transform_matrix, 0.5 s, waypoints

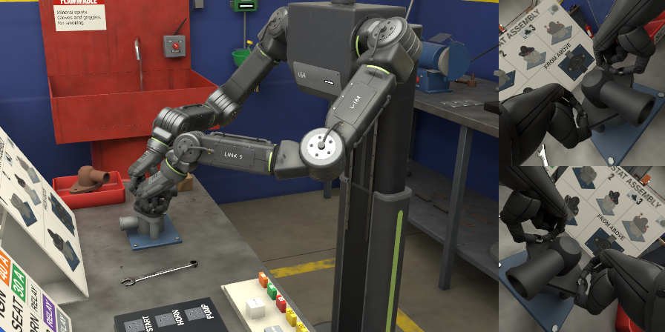R 558 -127 77, 0 10 -99, 100 2 0, 2, tips 11 29 91, 16 50 93, 6 38 53, -8 34 48, -18 34 43. L 576 -24 77, -5 -10 -99, -91 42 0, 2, tips 14 -29 90, 15 -50 92, 6 -37 54, -8 -33 49, -18 -34 44. Base. Camera 991 1117 624, -48 -81 -34, -86 51 1
right matrix: -0.016 1.000 0.002 0.558 0.994 0.016 0.104 -0.127 0.104 0.004 -0.995 0.077; gripper: 0.002; thumb: 0.011 0.029 0.091; index: 0.016 0.050 0.093; middle: 0.006 0.038 0.053; ring: -0.008 0.034 0.048; little: -0.018 0.034 0.043
left matrix: -0.422 -0.905 -0.047 0.576 -0.900 0.425 -0.096 -0.024 0.107 0.002 -0.994 0.077; gripper: 0.002; thumb: 0.014 -0.029 0.090; index: 0.015 -0.050 0.092; middle: 0.006 -0.037 0.054; ring: -0.008 -0.033 0.049; little: -0.018 -0.034 0.044
base: 0.000 0.000 0.000

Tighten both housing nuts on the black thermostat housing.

right matrix: 0.039 0.999 0.007 0.557 0.994 -0.040 0.103 -0.128 0.103 0.003 -0.995 0.076; gripper: 0.000; thumb: 0.019 0.050 0.076; index: 0.020 0.028 0.077; middle: 0.006 0.037 0.053; ring: -0.008 0.035 0.047; little: -0.017 0.034 0.043
left matrix: -0.485 -0.873 -0.053 0.574 -0.868 0.488 -0.093 -0.024 0.108 0.001 -0.994 0.076; gripper: 0.000; thumb: 0.018 -0.049 0.076; index: 0.020 -0.029 0.077; middle: 0.006 -0.038 0.053; ring: -0.009 -0.035 0.047; little: -0.018 -0.035 0.042
